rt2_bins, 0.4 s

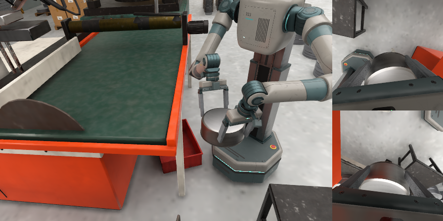R 590 130 933, 25 36 -90, -91 41 -9, 117. L 665 304 940, -2 -23 -97, 93 -37 7, 117. Camera 1271 695 1612, -45 -66 -60, -79 61 -8

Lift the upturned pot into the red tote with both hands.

0 128 128 103 128 128 128 26 128 128 102 128 128 128 26
